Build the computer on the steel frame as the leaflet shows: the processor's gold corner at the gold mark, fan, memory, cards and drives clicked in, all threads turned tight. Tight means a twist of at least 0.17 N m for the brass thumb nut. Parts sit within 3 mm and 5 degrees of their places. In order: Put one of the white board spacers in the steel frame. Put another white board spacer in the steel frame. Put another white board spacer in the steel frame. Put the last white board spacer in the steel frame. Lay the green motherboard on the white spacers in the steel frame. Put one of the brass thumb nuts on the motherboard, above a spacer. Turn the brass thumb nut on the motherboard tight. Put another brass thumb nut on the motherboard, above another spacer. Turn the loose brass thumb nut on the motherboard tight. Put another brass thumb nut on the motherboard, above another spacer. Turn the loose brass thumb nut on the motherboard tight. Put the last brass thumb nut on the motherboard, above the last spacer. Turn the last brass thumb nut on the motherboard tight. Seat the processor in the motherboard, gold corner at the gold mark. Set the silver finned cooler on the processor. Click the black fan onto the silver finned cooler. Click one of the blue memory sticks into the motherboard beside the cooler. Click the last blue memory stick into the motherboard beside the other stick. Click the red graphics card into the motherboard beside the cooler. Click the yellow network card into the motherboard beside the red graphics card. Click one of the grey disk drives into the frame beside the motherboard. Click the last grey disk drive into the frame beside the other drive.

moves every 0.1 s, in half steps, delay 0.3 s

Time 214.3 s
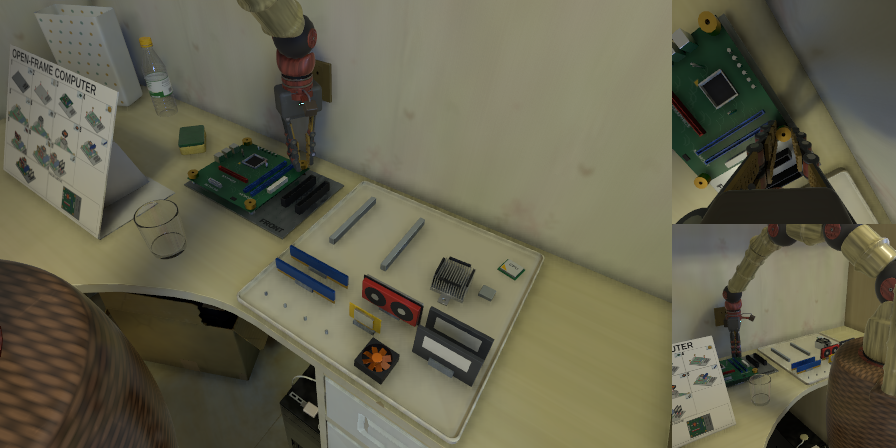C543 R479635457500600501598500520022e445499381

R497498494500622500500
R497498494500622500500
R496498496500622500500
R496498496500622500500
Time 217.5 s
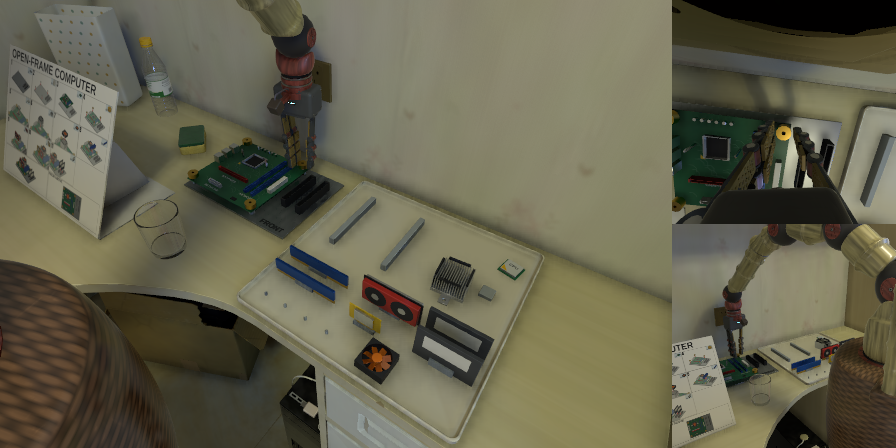C543 R479635456500600499597500476029e445499381

R499496499500384500500
R499496499500384500490
R500496500501384501500
R499498499501388501500
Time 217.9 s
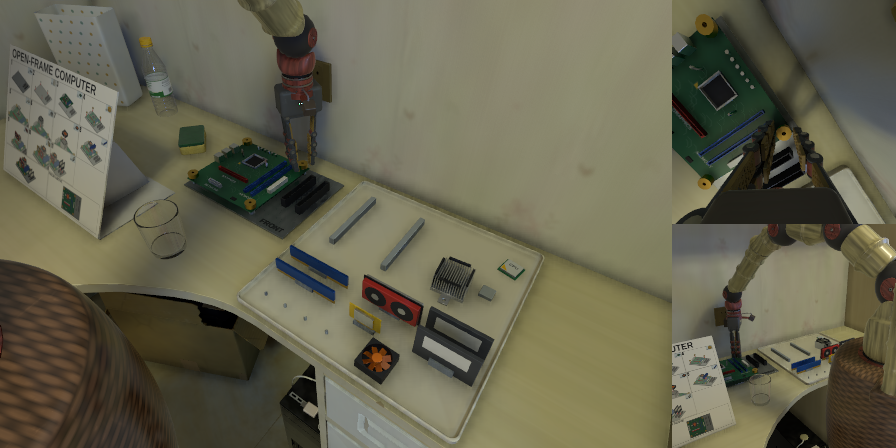C543 R479634456500600500583500556029e446499381

R499498499501422499500
R499496499501466499500
hold
hold
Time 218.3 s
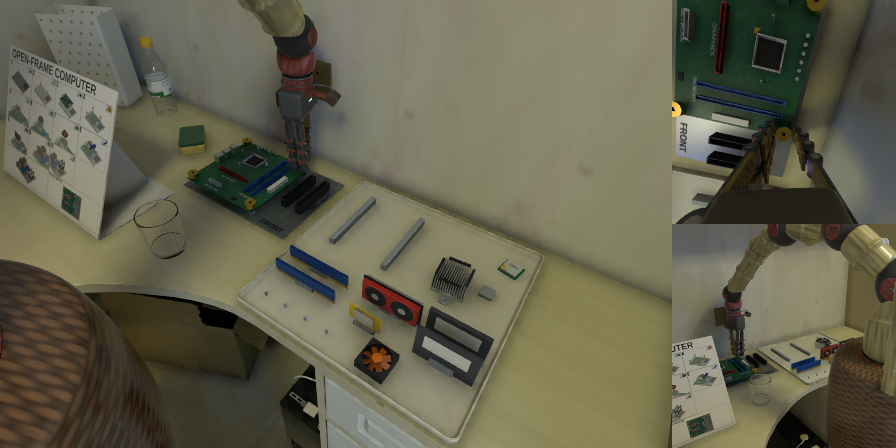C543 R479635457500600500524500597025e445499381

hold
hold
R500496500500548500500
R501496499500594500500
R501496499500616500500
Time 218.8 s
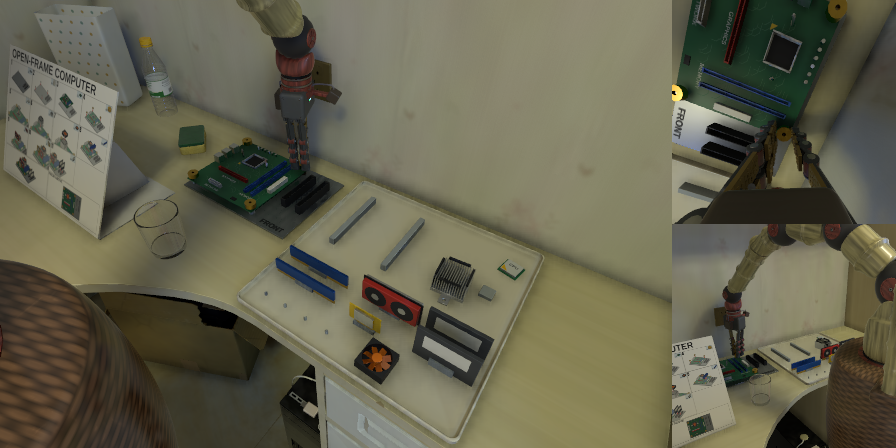C543 R479635456500600500520500598023e445499381

R500496497500616500500
R500494497499618499500
R500494497499618499500
R500494497500616500500
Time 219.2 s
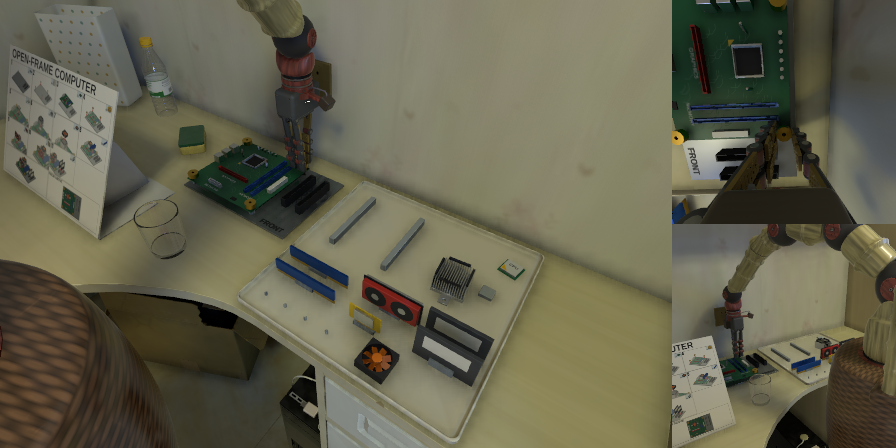C543 R479635456500600500574500567023e446499381

R500494497501616499500
R500494497499616499500
R499494496499616499500
R499494496500616500500
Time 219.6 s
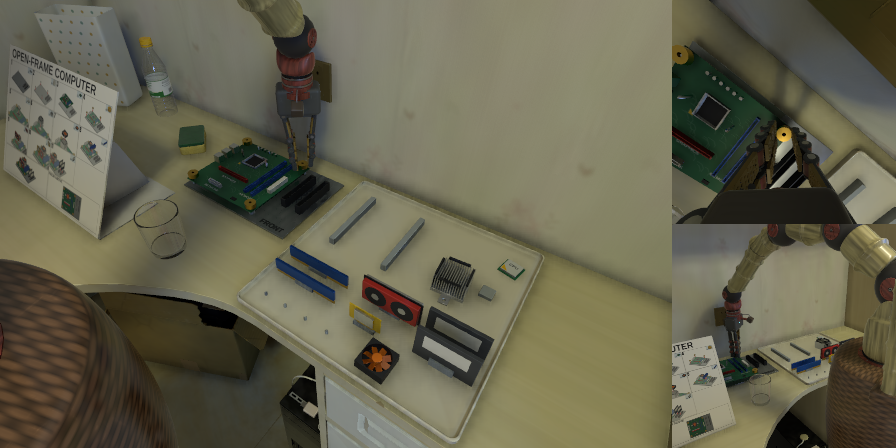C543 R479635457500600500599500489023e445499381

R499494496501616499500
R497494497500616500500
R497494497500616500500
R497494497500616500500
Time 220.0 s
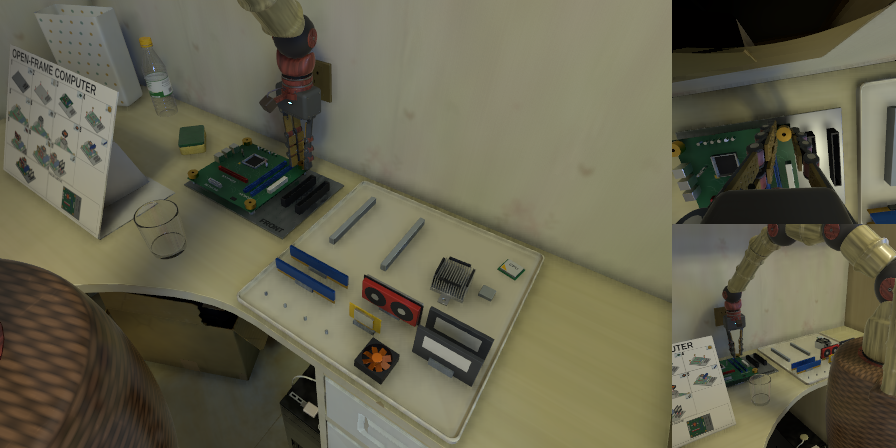C543 R479635456500600500558500419023e445499381

R497494497499616499500
R497494497499616499500
R497494497500616500500
R499494499500616500500
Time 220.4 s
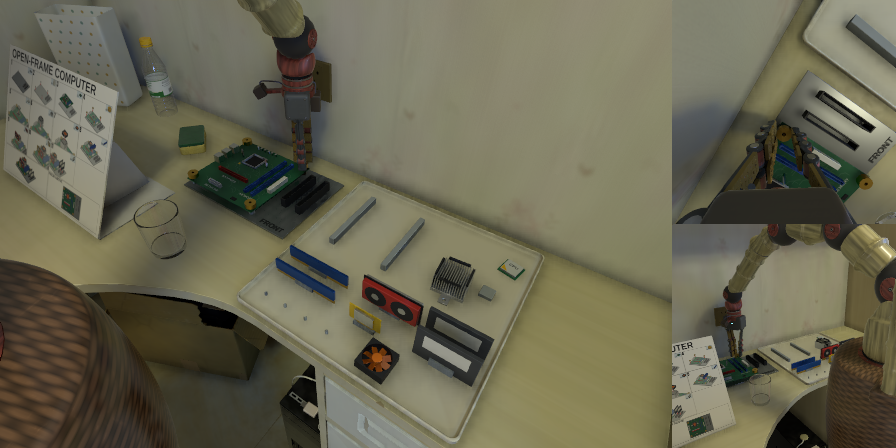C543 R479635456500600501479500402023e445499381

R499494499500610500510
R497494500500570500506
R497494500500528500500
hold
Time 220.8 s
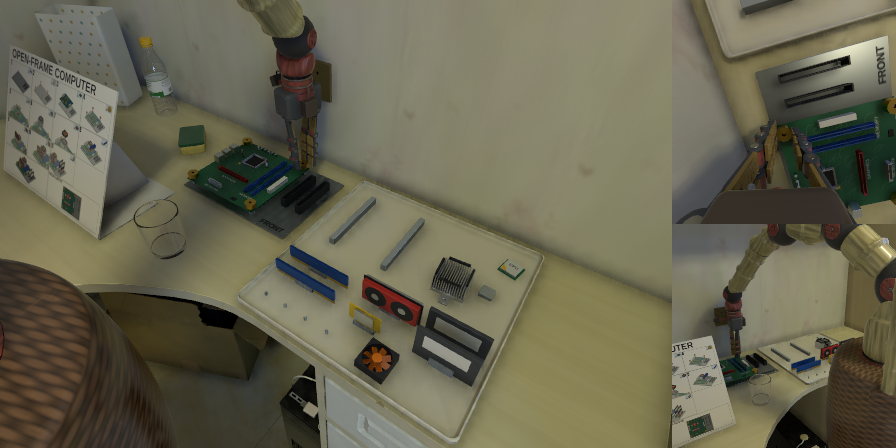C543 R479635456500600500413500450023e445499381

hold
hold
hold
hold
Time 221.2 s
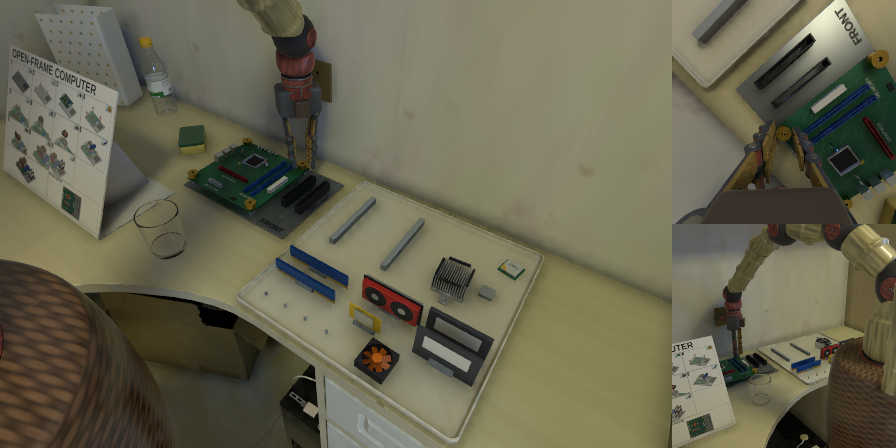C543 R479634457500600500405500470033e445499381

R500496497500492500500
R499494496500452500500
R500494497500410500500
R500494497501390501500
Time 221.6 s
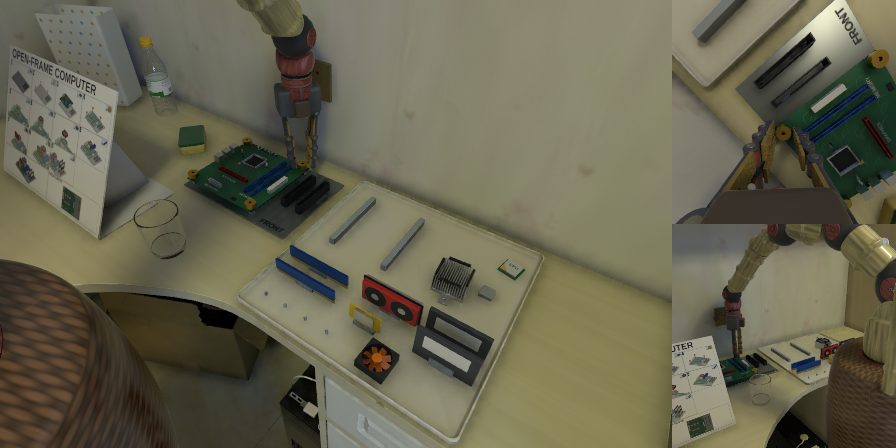C543 R479634457500600500405500469029e445499381

R500496497501386501500
R500496497501384501500
R500496497500384500500
R500496497500384500500
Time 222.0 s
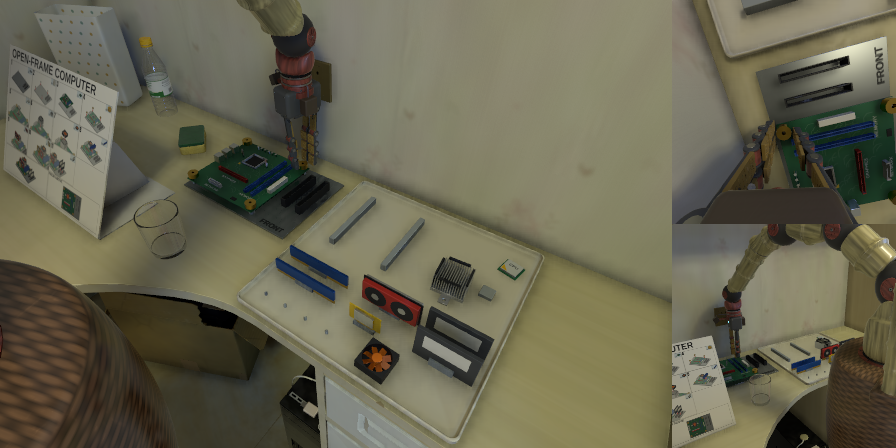C543 R479634456500600500441500419029e445498381

R499496499500384500500
R499496499501384501500
R500496497501384501500
R500498497500384500500
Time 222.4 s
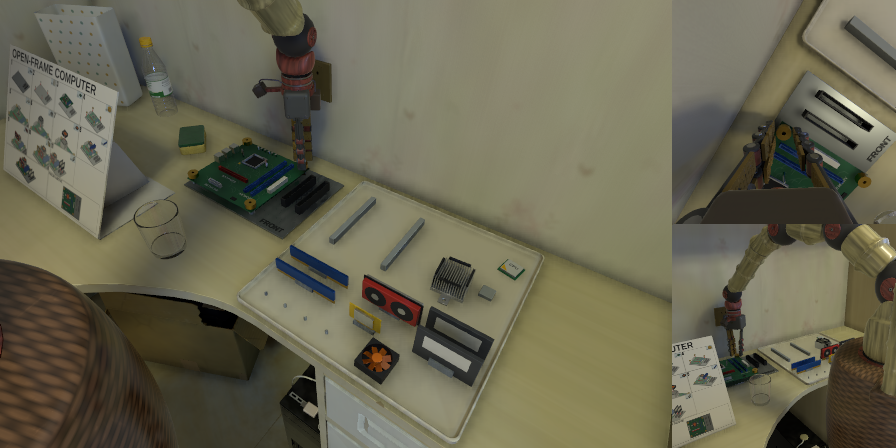C543 R479634456500600500521500402029e445498381

R500498497500384500500
R499496499500384500500
R501496499501384501500
R500496500501384501500
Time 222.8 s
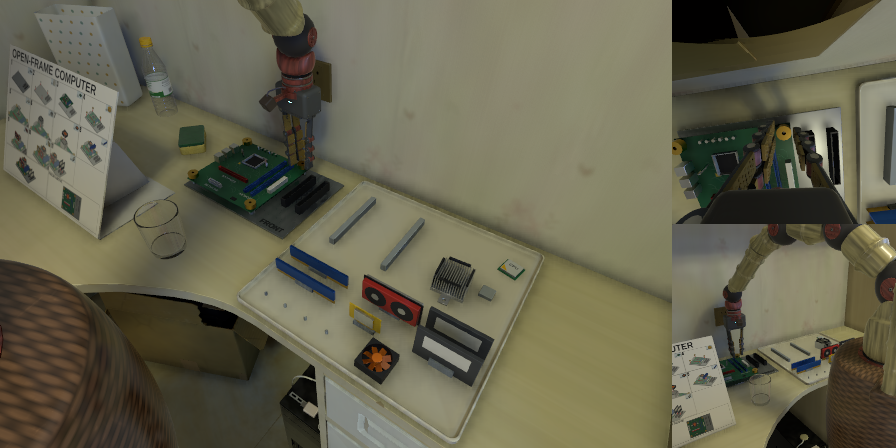C543 R479634456500600500587500450029e445499381

R500496497500384500500
R499496499500384500500
R499496499500384500491
R499498499501384501500
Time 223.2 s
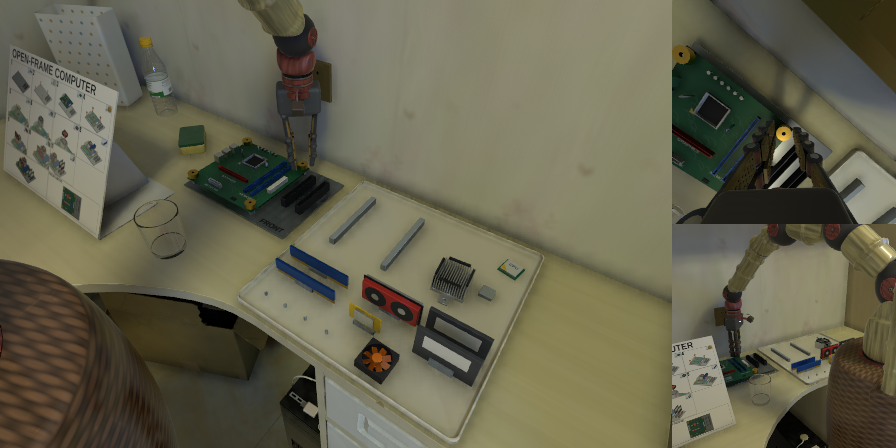C543 R479634456500600500598500521029e446499381

R499498499501392501500
R500498497500430500500
hold
hold
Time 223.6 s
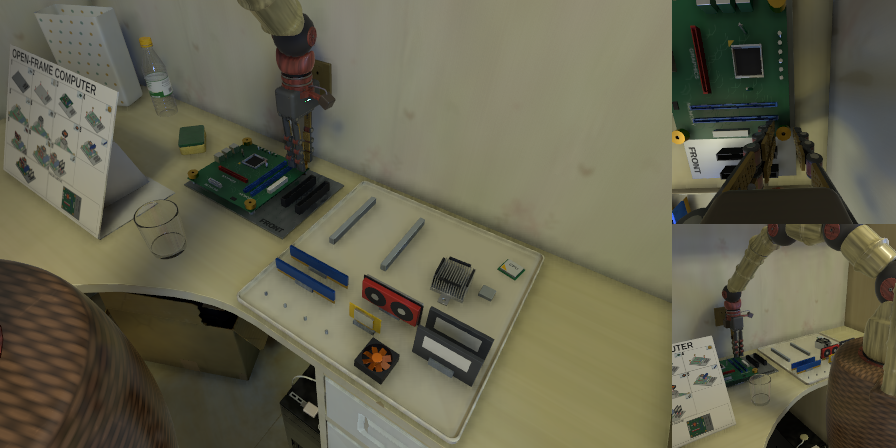C543 R479634457500600500541500591029e445499381

hold
R499496499500546500496
R499496499500592500500
R500496497501614499500
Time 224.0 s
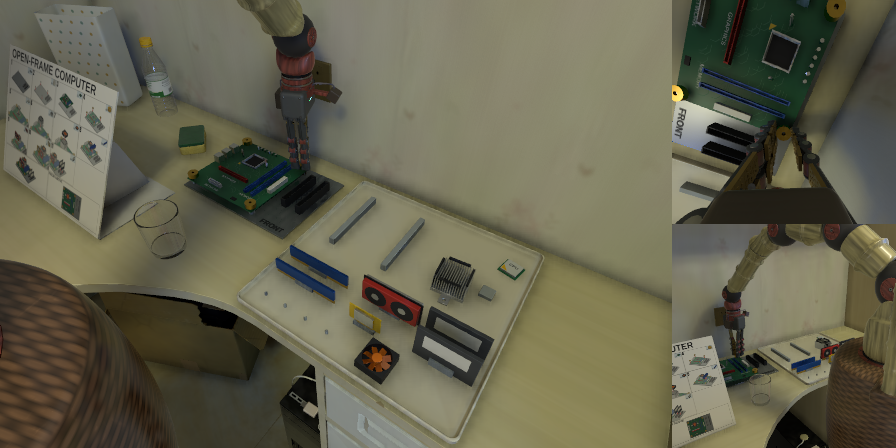C543 R479634457500600500521500598023e445499381

R499496496501616499500
R497496497500616500500
R497496497500616500500
R497494497500616500500
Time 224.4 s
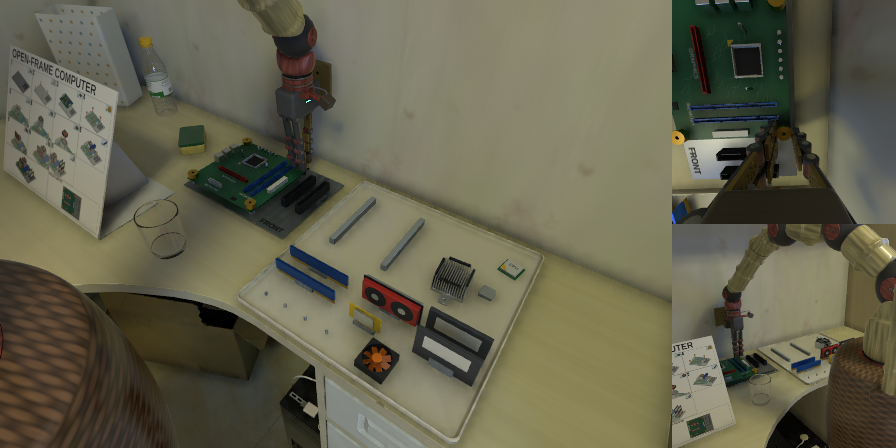C543 R479634456500600500575500567022e445499381

R497494497500616500500
R497494497500616500500
R497494497500616500500
R497494497500616500500
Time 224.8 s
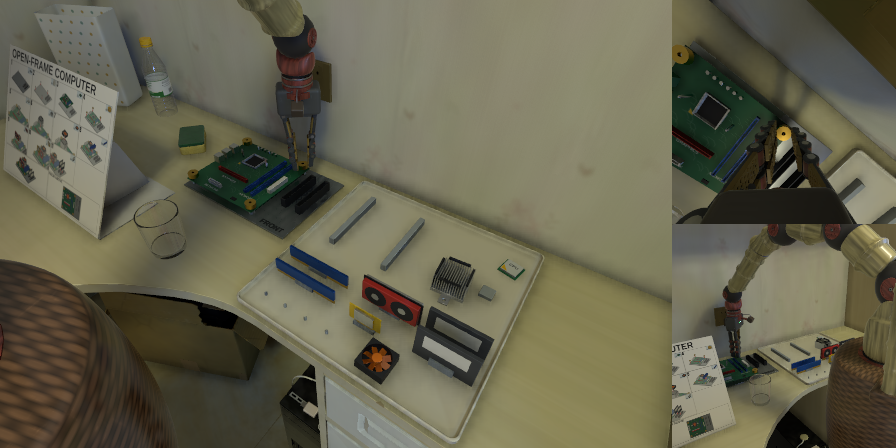C543 R479634456500600500599500489022e445498381

R497494497500616500500
R497494497500616500500
R497494500500616500500
R497494500500616500500
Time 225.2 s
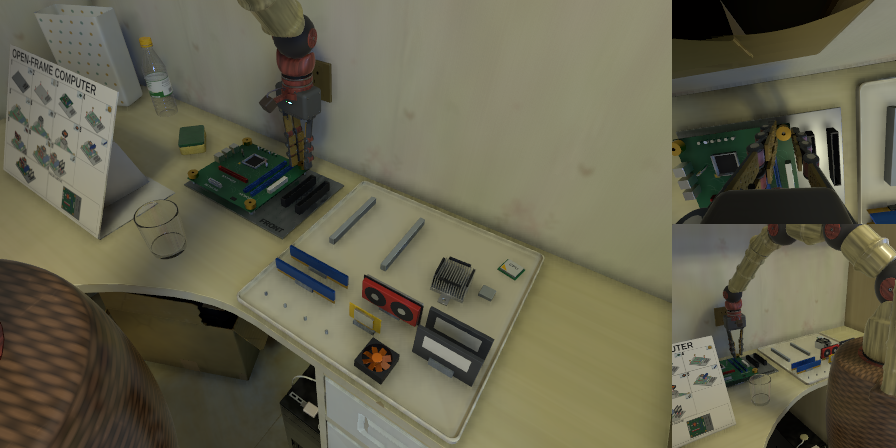C543 R479634456500600500558500419022e445498381

R497494500500616500500
R497494500500616500500
R497494500500616500500
R499494499500616500500
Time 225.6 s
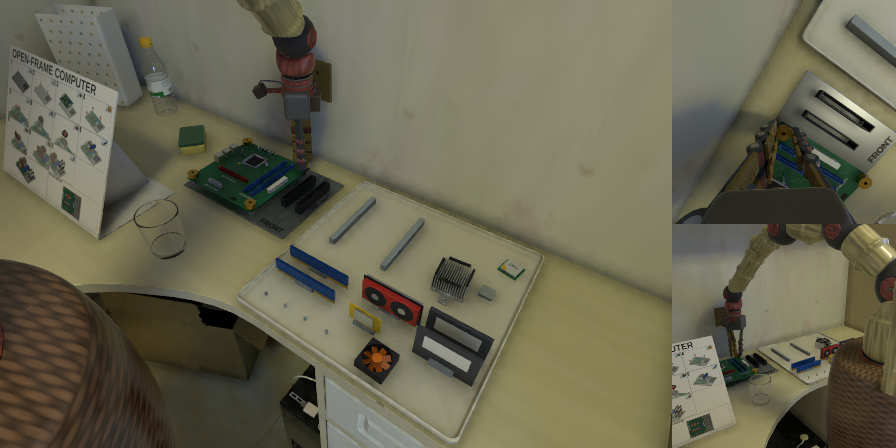C543 R479634456500600501489501401022e445498381

R499494499500608500510
R499494499500570500507
hold
R499494499500504500500
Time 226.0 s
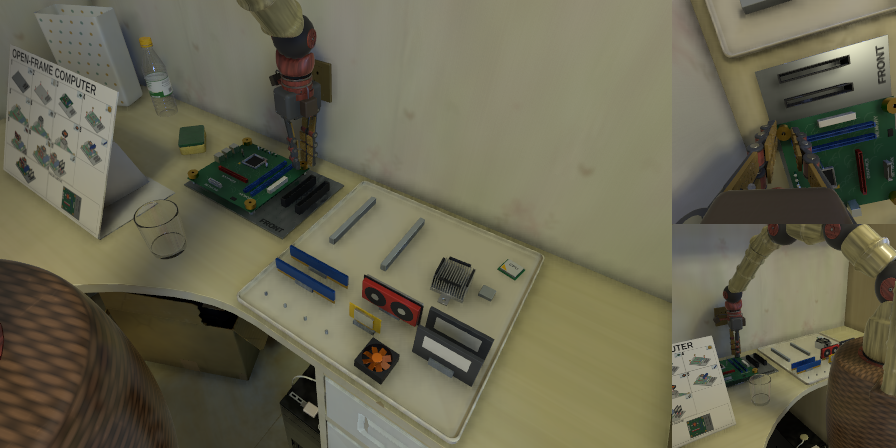C543 R479634456500600501413500450022e445498381

hold
hold
R499498499500492500500
R499496499500454500500
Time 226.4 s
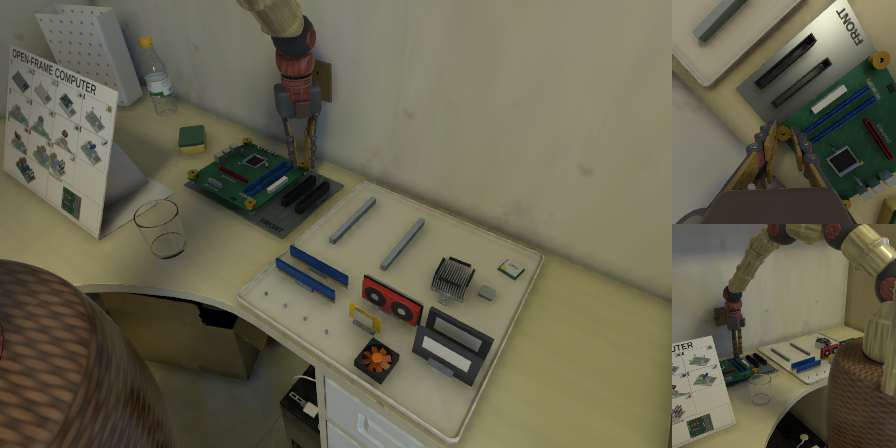C543 R479634457500600501405500469028e445498381

R500496497500412500500
R500494497500388500500
R499496496500384500500
R500496497500384500500
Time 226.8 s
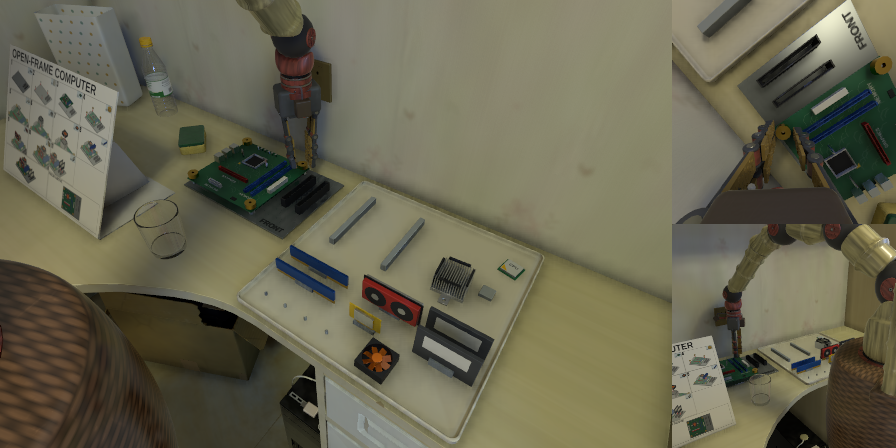C543 R478634457500600501414500449029e445498381

R500496497500384500500
R500496497501384501500
R500496497501384501500
R500498497500384500500
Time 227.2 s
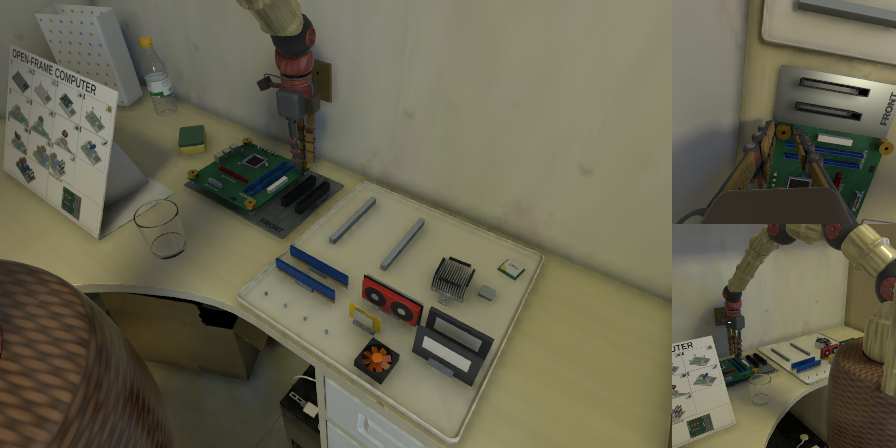C543 R479634456500600500480501402029e445498381

R500496497500384500500
R500496497500384500500
R501496499500384500500
R501496499500384500500
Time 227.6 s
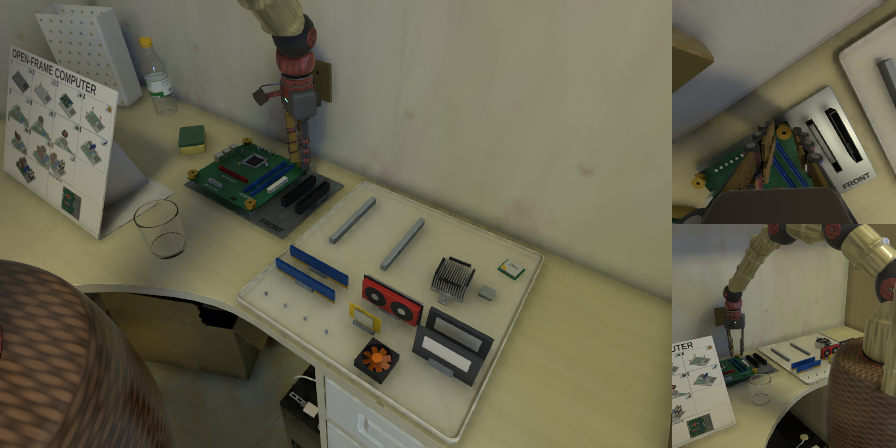C543 R479634456500600500559500419029e445498381

R499496499500384500500
R499496499501384501500
R499496499501384501500
R500496497500384500500
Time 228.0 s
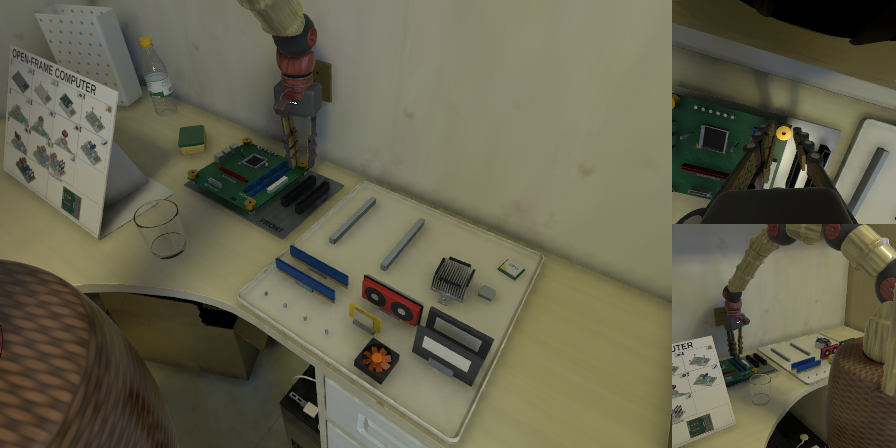C543 R479634456500600500600500490029e445498381

R500496497500384500490
R499498499500384500500
R500498500501392501500
R499498499501432501500
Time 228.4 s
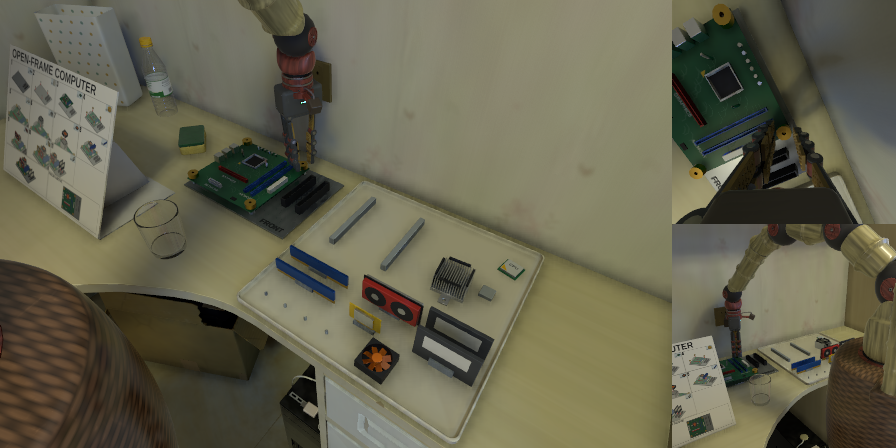C543 R479634456500600500574500567029e445499381

R500496497500474500500
hold
hold
hold
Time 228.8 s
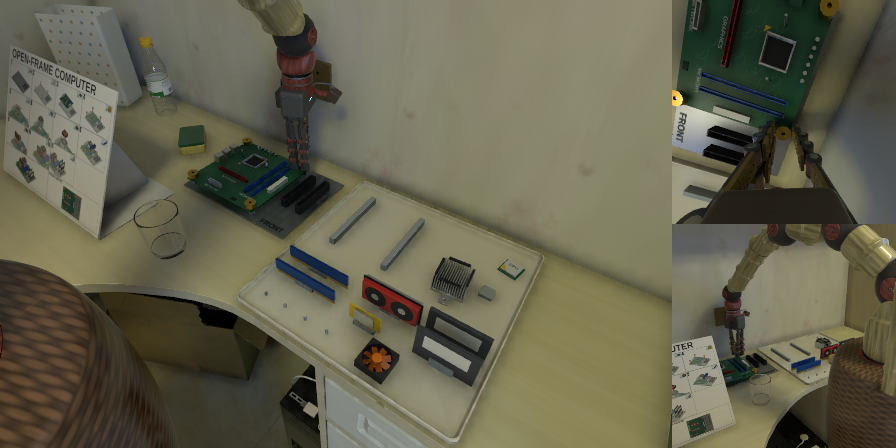C543 R479634457500600500521500598023e445499381

hold
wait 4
R499496496501546499500
R499496496501592499500
R499496496500614500500
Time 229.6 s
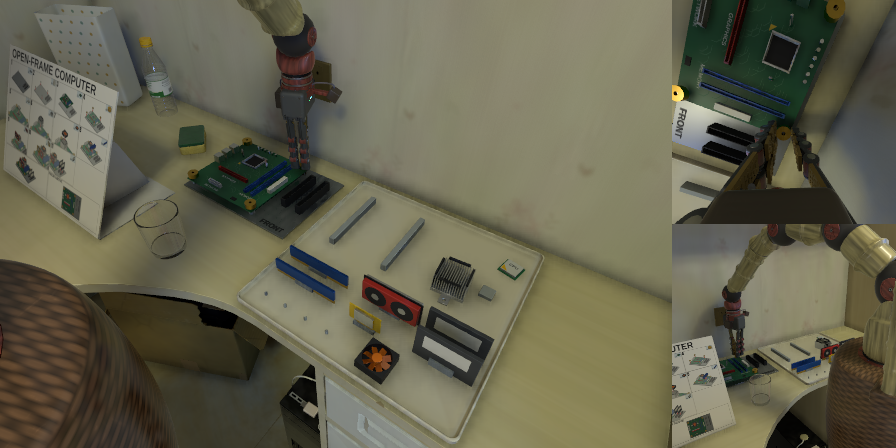C543 R479634457500600499521500598022e445499381

R499496496499616501500
R499496496500616500500
R499496496500616500500
R499494496499616501500
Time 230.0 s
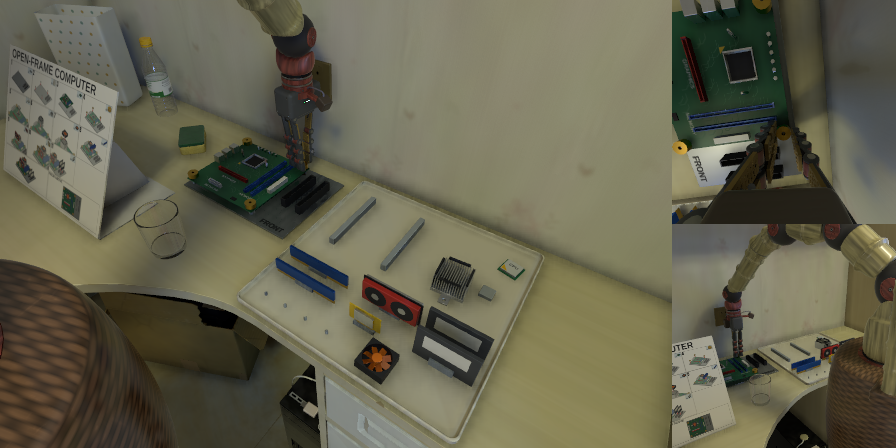C543 R479634457500600500574500567022e445498381

R499494496499616501500
R499494496500616500500
R497494494500616500500
R496494496500616500500
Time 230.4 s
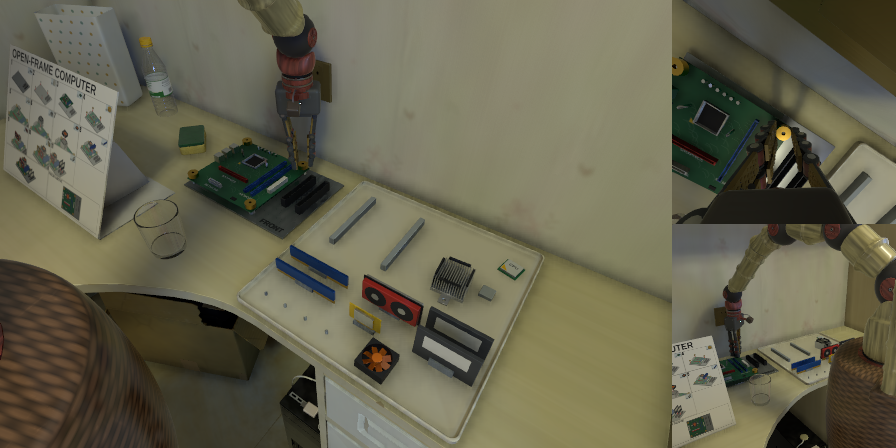C543 R479634456500600500599500489022e446498381

R496494496499616501500
R497494497499616501500
R497494497500616500500
R497494497500616500500
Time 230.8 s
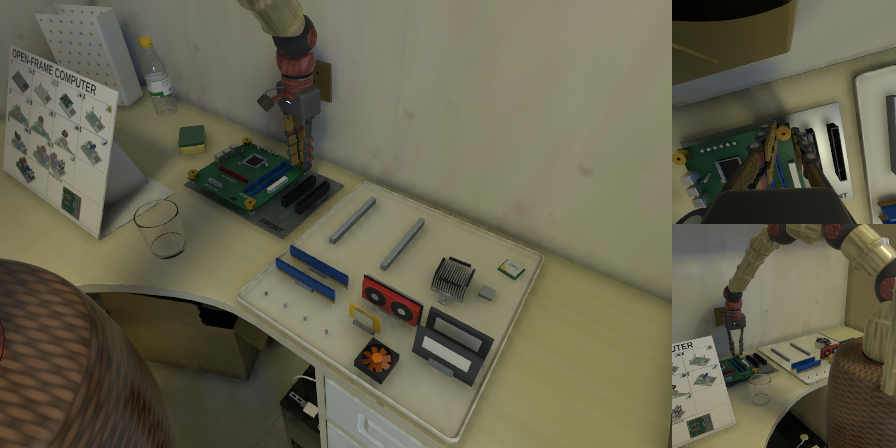C543 R479634456500600501550501413022e446498380

R497494497500616500500
R497494497499616501500
R497494497499616501500
R497494497500616500500
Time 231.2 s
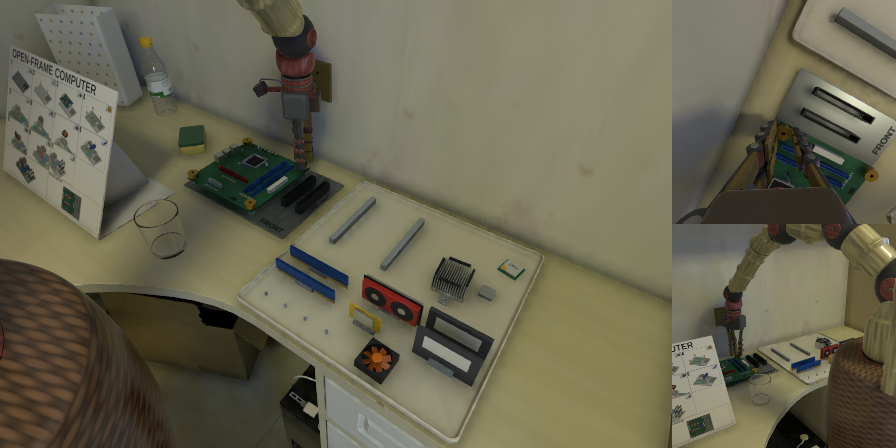C543 R479634456500600501479501402022e445498380

R499494499499608499510
R499494499499570499506
R499494499500528500500
hold
